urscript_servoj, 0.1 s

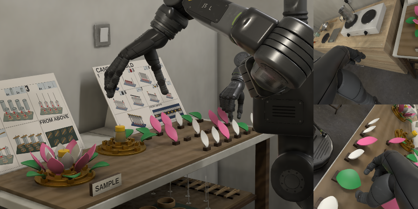R joints 80 93 -91 96 127 -72 -85, 317 -447 72, -3 1 -100, 21 98 0, 24, tips 15 20 124, 15 74 125, 6 43 74, -10 40 66, -21 39 60. L joints 66 119 -28 137 97 -86 57, 242 423 317, 0 0 -100, -87 -50 0, 96, tips 15 12 123, 21 -106 124, 4 -106 125, -13 -107 122, -28 -104 102. Torso joints 316. Base. Camera -321 1409 504, 46 -87 -19, -89 -46 -3
servoj([1.3896, 1.6163, -1.5943, 1.6733, 2.2248, -1.2527, -1.4829]) # right
rq_move(191) # right
set_thumb([0.015, 0.020, 0.124]) # right
set_index([0.015, 0.074, 0.125]) # right
set_middle([0.006, 0.043, 0.074]) # right
set_ring([-0.010, 0.040, 0.066]) # right
set_little([-0.021, 0.039, 0.060]) # right
servoj([1.1576, 2.0711, -0.4917, 2.3864, 1.6847, -1.5054, 0.9862]) # left
rq_move(0) # left
set_thumb([0.015, 0.012, 0.123]) # left
set_index([0.021, -0.106, 0.124]) # left
set_middle([0.004, -0.106, 0.125]) # left
set_ring([-0.013, -0.107, 0.122]) # left
set_little([-0.028, -0.104, 0.102]) # left
set_torso([0.316])
set_base([0.000, 0.000, 0.0000])

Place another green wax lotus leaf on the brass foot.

servoj([1.3831, 1.6165, -1.5993, 1.6721, 2.2266, -1.2446, -1.4912]) # right
set_ring([-0.010, 0.041, 0.066]) # right
set_little([-0.021, 0.040, 0.060]) # right
